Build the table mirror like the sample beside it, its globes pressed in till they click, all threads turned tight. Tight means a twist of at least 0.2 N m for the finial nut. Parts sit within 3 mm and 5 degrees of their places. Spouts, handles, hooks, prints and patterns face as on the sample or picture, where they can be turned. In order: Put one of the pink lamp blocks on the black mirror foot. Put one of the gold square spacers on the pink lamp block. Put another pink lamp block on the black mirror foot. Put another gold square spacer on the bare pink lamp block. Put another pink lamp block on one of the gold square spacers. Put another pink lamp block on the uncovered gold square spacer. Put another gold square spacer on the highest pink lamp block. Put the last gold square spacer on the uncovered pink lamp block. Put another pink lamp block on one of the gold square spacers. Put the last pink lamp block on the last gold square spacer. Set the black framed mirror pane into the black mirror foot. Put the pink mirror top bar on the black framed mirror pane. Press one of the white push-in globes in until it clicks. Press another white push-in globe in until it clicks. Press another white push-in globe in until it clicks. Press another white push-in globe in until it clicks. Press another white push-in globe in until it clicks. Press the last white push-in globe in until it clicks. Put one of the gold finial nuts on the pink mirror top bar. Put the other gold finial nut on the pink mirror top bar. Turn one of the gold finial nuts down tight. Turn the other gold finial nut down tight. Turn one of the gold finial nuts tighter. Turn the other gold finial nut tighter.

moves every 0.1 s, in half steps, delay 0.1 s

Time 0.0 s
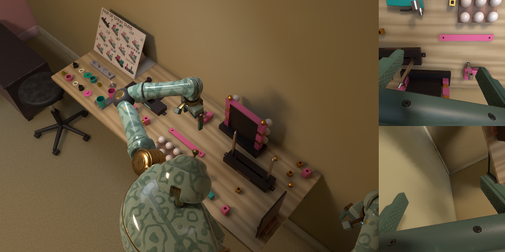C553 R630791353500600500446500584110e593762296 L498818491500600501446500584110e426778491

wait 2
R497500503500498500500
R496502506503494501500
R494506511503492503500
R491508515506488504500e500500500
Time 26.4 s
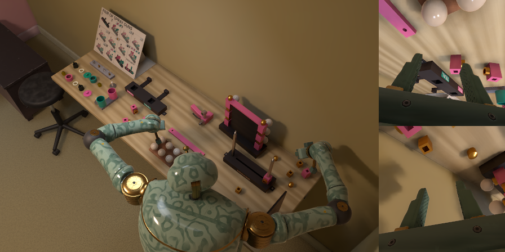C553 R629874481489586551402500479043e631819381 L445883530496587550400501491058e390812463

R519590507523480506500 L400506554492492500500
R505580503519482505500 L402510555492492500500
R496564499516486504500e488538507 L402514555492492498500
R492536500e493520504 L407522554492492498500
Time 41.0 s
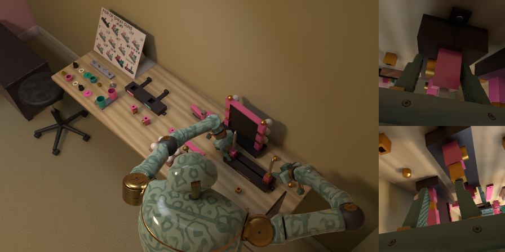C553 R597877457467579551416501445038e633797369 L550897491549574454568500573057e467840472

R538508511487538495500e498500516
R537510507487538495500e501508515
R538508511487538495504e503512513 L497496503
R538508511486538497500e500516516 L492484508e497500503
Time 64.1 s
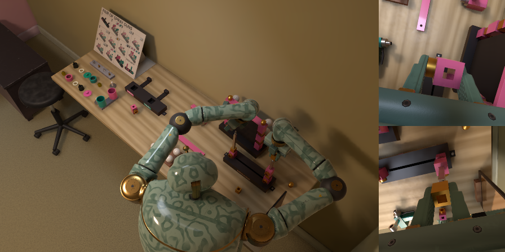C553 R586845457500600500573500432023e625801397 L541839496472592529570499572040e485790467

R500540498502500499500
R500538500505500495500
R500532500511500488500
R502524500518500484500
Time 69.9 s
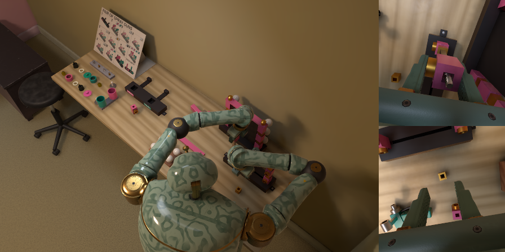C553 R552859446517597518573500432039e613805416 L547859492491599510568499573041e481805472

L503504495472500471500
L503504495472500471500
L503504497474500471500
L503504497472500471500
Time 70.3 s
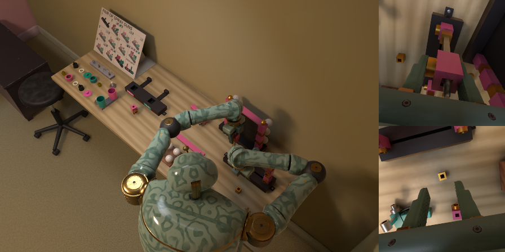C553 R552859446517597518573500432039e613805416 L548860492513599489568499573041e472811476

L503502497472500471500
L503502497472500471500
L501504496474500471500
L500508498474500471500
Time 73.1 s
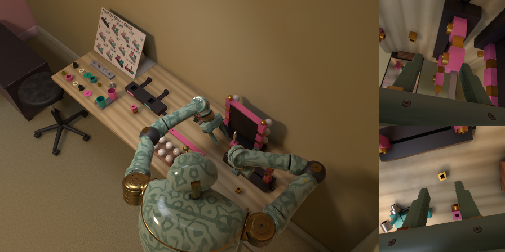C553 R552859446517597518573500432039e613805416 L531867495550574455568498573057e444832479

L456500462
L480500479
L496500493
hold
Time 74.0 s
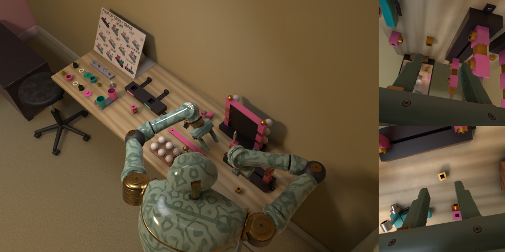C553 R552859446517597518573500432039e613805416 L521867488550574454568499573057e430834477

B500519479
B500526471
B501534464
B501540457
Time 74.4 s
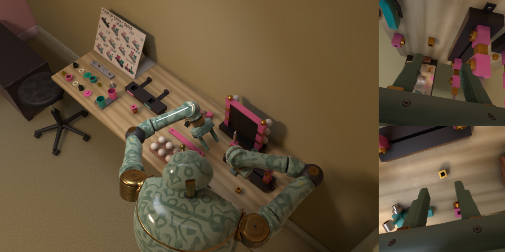C553 R550859445518597517570500428039e609805412 L521867488547574452572499569057e430834483

B502546450
B502552444
B503556439
B503560435
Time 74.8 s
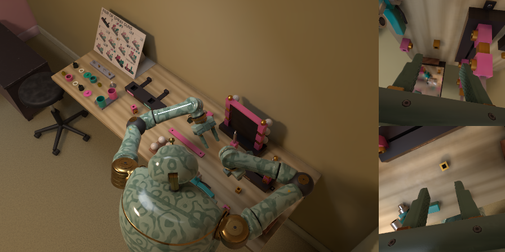C553 R544859444520597515559500419039e597805403 L521867491540574446581499558057e430834498

B503562433
B503563432
B504563431
B504563431
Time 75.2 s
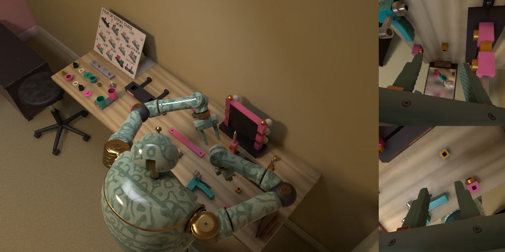C553 R534859443523597510542500409039e579805393 L521867494529574439591499542057e434834519

B503562432
B502560435
B502557439
B502552444
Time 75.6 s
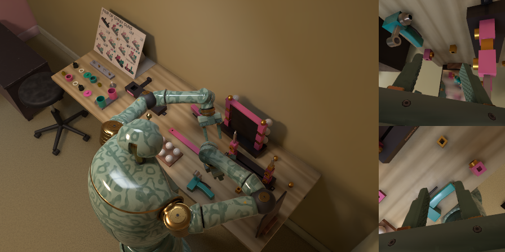C553 R525859445524597506523500403039e559805386 L522867496516574434597499523057e441834538

B502546450
B502540456
B501533464
B500526472
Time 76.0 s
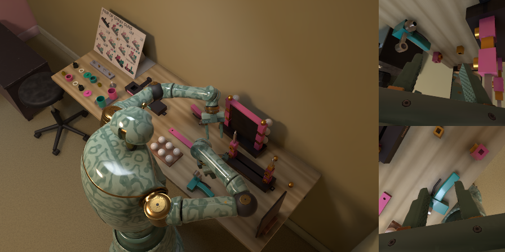C553 R519859447525597502508500400039e543805384 L524867499506574433600499508057e450834552

B500519479
L499498498 B500511488
hold
hold
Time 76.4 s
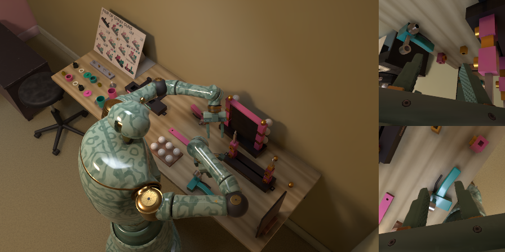C553 R516859448525597500502500400039e536805384 L524867500502574432600499501057e454834558

hold
hold
hold
R505508490500506504500 L500502474500490500500
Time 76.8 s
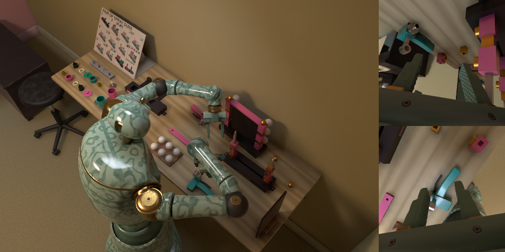C553 R516859448525597500502500400039e536805384 L524867499502574432600499502057e454834558

R510516479501514509500 L502506444500480500497
R516524469501522516500 L511512417500472500500
R521528463503526519509 L521516403500466500500
R524534459504528521500 L529524396500462500494
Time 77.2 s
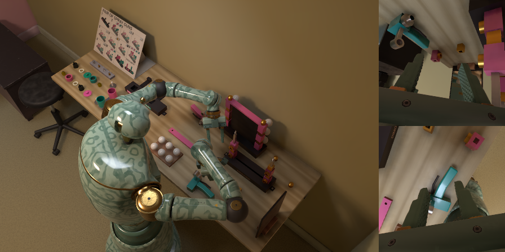C553 R518862445519598499493500400039e536808379 L525868490510574433599499514054e454837557

R524536459504528521507 L536528396500460500489
R523536462506528520500 L543532399499460498500
R522536464506528520505 L548536403499460498500
R521536463507530519500 L551544408500460500500
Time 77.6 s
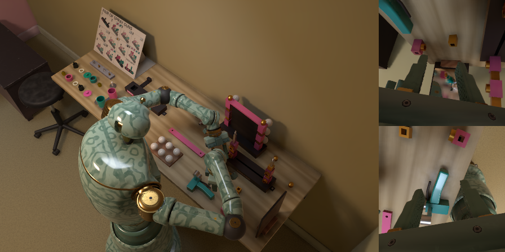C553 R523870436503600500473501404055e533815365 L532874468527573438592500540043e461842548

R522536464507530519500 L553552416500460500500
R521538465510530520500 L555564430500458500500
R522540467512528519500 L554572447500460500500
R521540470512528519500 L547568465502466499500
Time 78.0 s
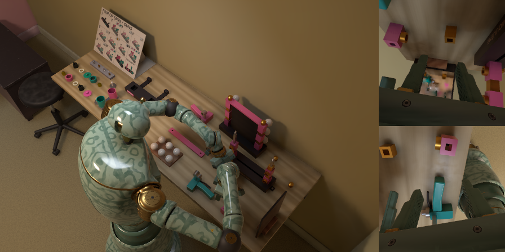C553 R528878429489599506453500412060e528821353 L543885451543573447577501564043e469848532

R518542472512530516500 L536556482501474497500
R517544478512530516500 L520534494501484497500
R514544481514526515500
R511538488512522511500
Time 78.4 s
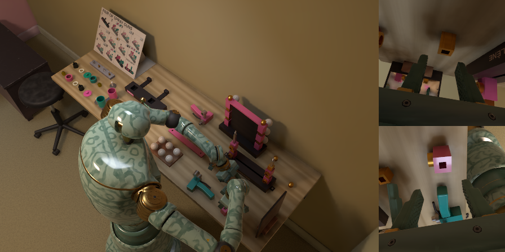C553 R532887423479596519435501424060e522825345 L551896445552573456563501577043e470854520

R506532491510518508500 L499500503
R502518496505510504500
hold
R498498501
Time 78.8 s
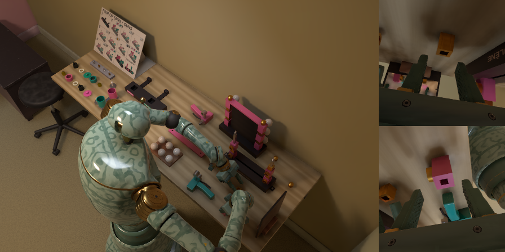C553 R534894421475593528426501433060e518828341 L551896445553573456563501578043e470854520

R498498501500500500500
R498502501 L500500500
R497514502 L502510499
R495530503 L502522496
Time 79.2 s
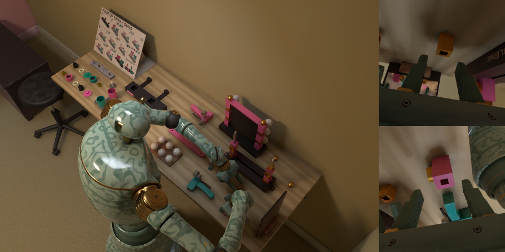C553 R534894422475593528426501433060e518828341 L551896445553573456563501578043e470854520

R495544503 L504532495501500502500
R495550503 L506534494
R495546503 L507530496
R497534502500500500500 L503524498
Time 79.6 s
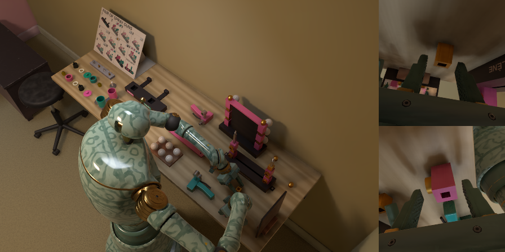C553 R533902422475593528426501433060e518832343 L552902444552574457563501578043e470856517

R498518501 L502514499
hold
hold
R498498501500500500460 L497498499500500500460
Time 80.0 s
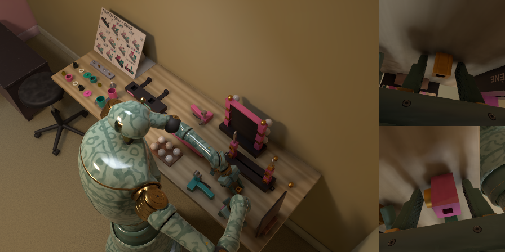C553 R533907423475593528426500433060e518834344 L553906444552574457563501578043e470856515

R498500501500500500460 L498498501500500500460
R500500500500500500460 L500500500500500500466
R500500500500500500490
R500500500500500500490
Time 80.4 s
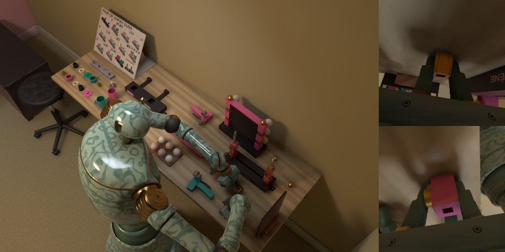C553 R533907423475593528426500433040e518834344 L553906444552574457563501578022e470856515

R500500500500500500490
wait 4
R500484500500502500500 L498482501
R500468500500504500500 L498460501
R501454502500512500500 L500432504500502500500
R503450505500522500500 L499414510
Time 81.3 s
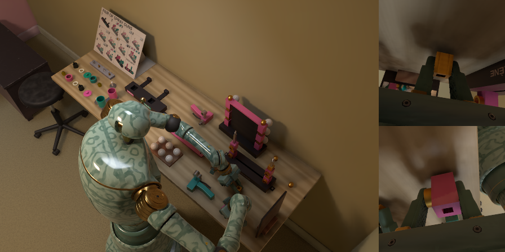C553 R533904423475593529425500434041e518833343 L553902444552574457563501578022e470855517

R506452506500530500500 L497402518500502500500
R510456508500536500500 L497396525500504500500
R513460509500538500500 L496396535
R515462512500538500500 L495396544
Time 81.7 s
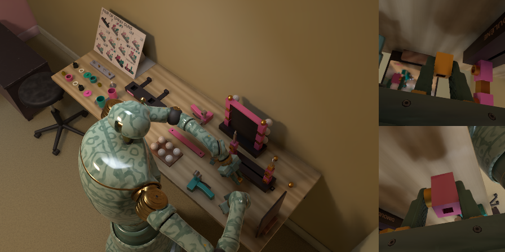C553 R534894424482593533413500451041e517828340 L553883448551574456564501577022e473848523

R517462513500540500500 L494400551498502501500
R517462513500540500500 L494404558498504501500
R520464513500538500500 L494410565500504500500
R521466515500538500500 L493412571500504500500
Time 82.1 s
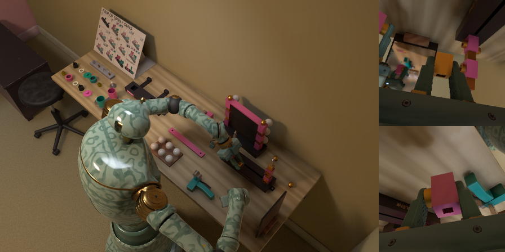C553 R538886426492593537403500477041e517825339 L551862458550574455566501575022e473837534

R521466515502540499500 L493418575
R521466515502540499500 L492426581500504500500
R523466514500538500500 L491438586
R523466514500538500500 L492450588500502500500
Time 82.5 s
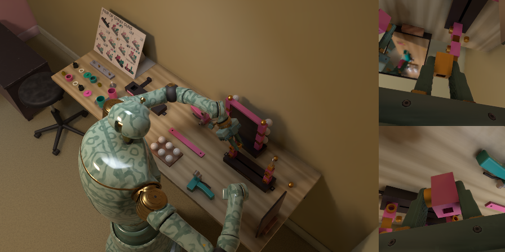C553 R543879429503592538400500506041e518823339 L550846474549574454568501574022e470828544

R523468514500540500500 L493470578500502500500
R524468515500540500500 L494488561
R524468515500540500500 L496498535
R526468514500540500500
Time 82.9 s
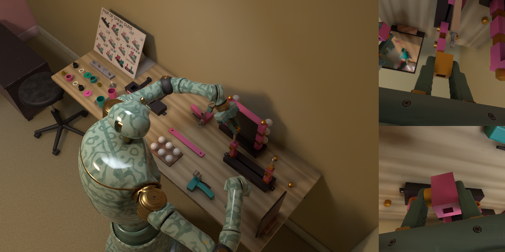C553 R548873432513592536406500534041e521821343 L548839490549574453569501573022e464824552

R526470514500538500500
R525470513500538500500e518480524
R526470514500540500500
R526470514500540500500
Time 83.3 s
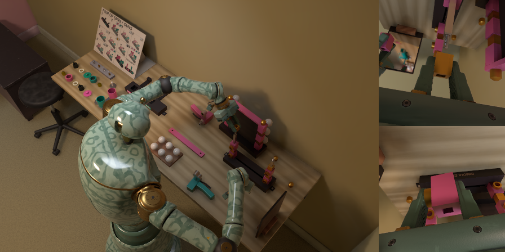C553 R553866435522592531419500559041e525818348 L549839492549574453569501573022e464824553

R526472514500540500500
R526472514500540500500
R526472514502538499500
R526472514502538499500
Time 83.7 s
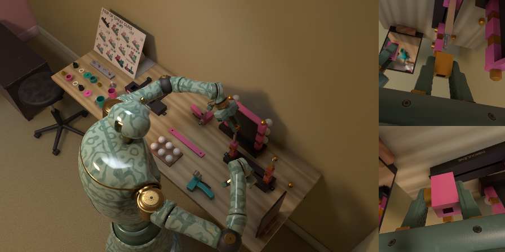C553 R559860438530593523439499580041e529814355 L549839492549574453569501573022e464824553

R526472514500540500500
R526472514500540500500
R524472515499540498500
R524472515499538498500
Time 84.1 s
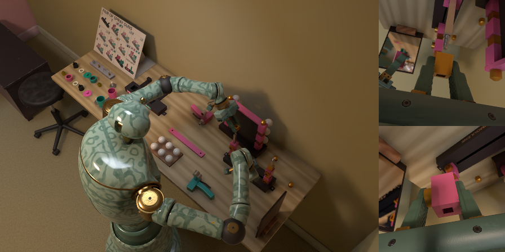C553 R565855441535593514464499593041e532810362 L549839492549574453569501573022e464824553

R524474515500538500500
R526474514500540500500
R526474514500540500500
R525474517502538499500
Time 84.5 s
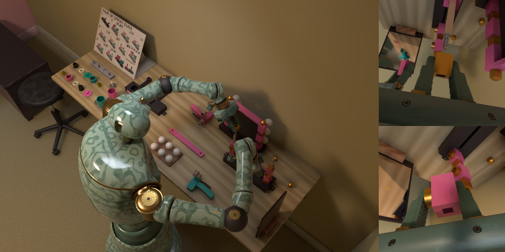C553 R570850445538593503492500600041e534804372 L549839492549574453569501573022e464824553

R524476515502538499500
R526476514500538500500
R527478516500540500500
R525478517499540498500
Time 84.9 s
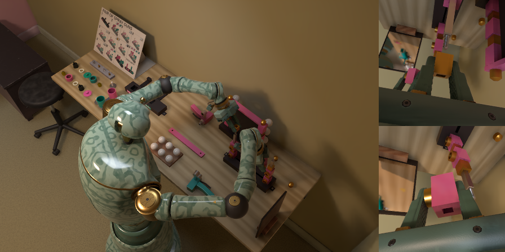C553 R576845448537593493521499598041e535798382 L549839491549574453569501573022e464824553

R525480517499538498500
R526480519502538499500
R526484519502538499500
R525488517499536498500
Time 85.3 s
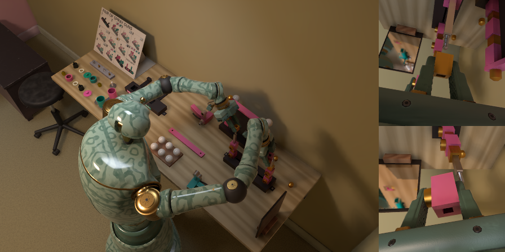C553 R582841452533593483548499588041e534794395 L549839492549574453569501573022e464824553

R521494515499530498500
R516496514502524499500
R509498506502514499500
hold
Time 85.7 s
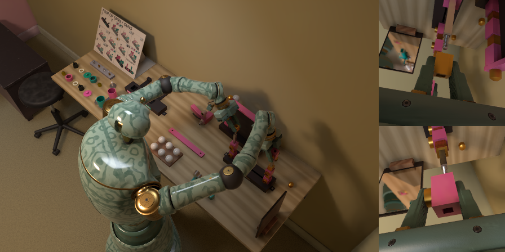C553 R586839455528593476567499574041e532793407 L549839492549574453569501573022e464824553

R499500498
hold
R497500499500500500507 L500500500500500500507
R499504498498500501500 L500504500
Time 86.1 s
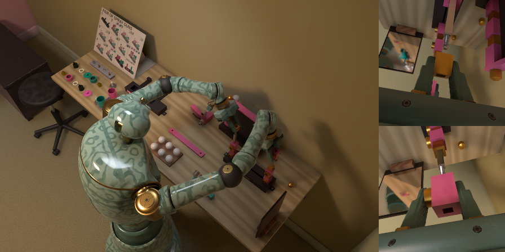C553 R587839455528593475568499573041e532794408 L549839492549574453569501573022e464824553

R500508500 L499510498
R500514500 L497516499
R500518500499500498500 L498522501
R499522498 L498528501
